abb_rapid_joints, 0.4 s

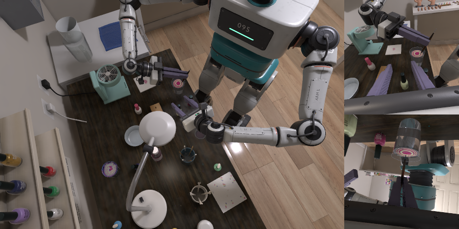R joints 75 60 -102 97 -30 83 68, 278 -156 139, -61 72 -34, -76 -65 0, 6. L joints 68 28 -83 87 -53 54 -73, 409 -88 138, -29 -82 -49, -94 34 0, 54. Torso joints 325. Base. Camera 755 174 994, -30 -27 -91, -61 79 -4
T_ROB_R: MoveAbsJ [75.0,60.5,-101.8,97.3,-29.8,82.5,67.6], vmax, fine, tool0;
T_ROB_R: g_MoveTo 5.9;
T_ROB_L: MoveAbsJ [68.2,27.9,-83.2,87.0,-52.6,54.3,-72.9], vmax, fine, tool0;
T_ROB_L: g_MoveTo 54.4;
Set_torso [324.7];
Set_base [0.0,0.0,0.0];

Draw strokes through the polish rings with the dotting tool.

T_ROB_R: MoveAbsJ [75.1,56.9,-101.0,94.2,-29.1,82.4,68.5], vmax, fine, tool0;
T_ROB_R: g_MoveTo 0.3;
Set_base [0.1,0.1,0.0];
